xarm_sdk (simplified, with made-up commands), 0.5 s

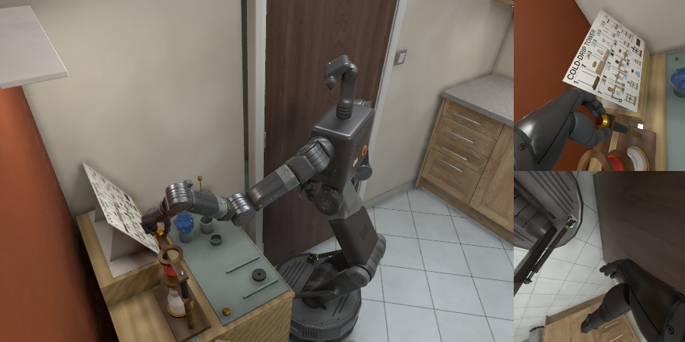R 92 -197 717, -81 -41 -42, 54 -26 -80, 96, tips 15 -12 123, 21 106 124, 4 106 125, -13 107 122, -28 104 102. L 346 706 1114, 0 0 -100, -97 -25 0, 27, tips 17 -25 125, 24 -67 125, 6 -67 125, -10 -41 59, -22 -40 53. Base. Camera -422 1314 2055, 42 -68 -59, -85 -53 0
right.set_servo_cartesian([91.5, -196.7, 717.0, -117.6, 25.6, 103.8])
right.set_gripper_position(850)
right.move_thumb(14.9, -12.0, 123.1)
right.move_index(21.1, 105.7, 124.2)
right.move_middle(3.9, 106.4, 125.3)
right.move_ring(-12.6, 106.7, 121.6)
right.move_little(-28.2, 104.4, 102.2)
left.set_servo_cartesian([345.8, 706.5, 1113.6, -179.7, 0.1, -75.5])
left.set_gripper_position(241)
left.move_thumb(17.3, -24.8, 124.7)
left.move_index(24.0, -66.8, 124.7)
left.move_middle(6.0, -67.0, 124.9)
left.move_ring(-9.7, -40.8, 58.5)
left.move_little(-21.5, -40.0, 53.3)
base.move(0.0, 0.0, 0.0)

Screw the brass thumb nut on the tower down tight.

right.set_servo_cartesian([91.7, -196.4, 716.9, -117.6, 25.5, 103.8])
left.set_servo_cartesian([346.2, 706.0, 1111.7, -180.3, 0.1, -8.0])
left.set_gripper_position(266)
left.move_thumb(15.7, -24.0, 124.2)
left.move_index(24.1, -67.8, 124.7)
left.move_middle(6.0, -69.2, 124.9)
left.move_ring(-9.7, -40.2, 64.2)
left.move_little(-21.1, -38.9, 57.9)
base.move(-0.1, 0.0, 0.0)
